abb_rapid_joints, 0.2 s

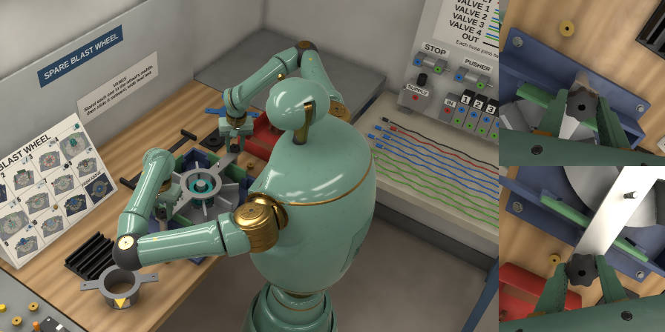R joints 110 55 -111 129 117 -92 154, 372 -221 108, 0 1 -100, 80 60 0, 35. L joints 81 40 -76 117 123 -123 -142, 415 151 108, 0 0 -100, 98 17 0, 35. Torso joints 333. Base. Camera -317 1110 1438, 31 -66 -69, -88 -47 5
T_ROB_R: MoveAbsJ [110.2,55.4,-110.8,129.5,117.1,-92.3,153.6], vmax, fine, tool0;
T_ROB_R: g_MoveTo 35.3;
T_ROB_L: MoveAbsJ [80.5,39.6,-75.5,117.2,123.1,-123.3,-141.9], vmax, fine, tool0;
T_ROB_L: g_MoveTo 35.5;
Set_torso [333.2];
Set_base [0.0,0.0,0.0];

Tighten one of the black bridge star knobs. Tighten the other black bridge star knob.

T_ROB_R: MoveAbsJ [107.5,56.1,-107.7,129.5,117.1,-94.1,131.3], vmax, fine, tool0;
T_ROB_R: g_MoveTo 49.3;
T_ROB_L: MoveAbsJ [83.8,40.0,-79.6,117.2,122.0,-118.9,-121.0], vmax, fine, tool0;
T_ROB_L: g_MoveTo 50.5;
Set_base [0.1,0.0,0.0];
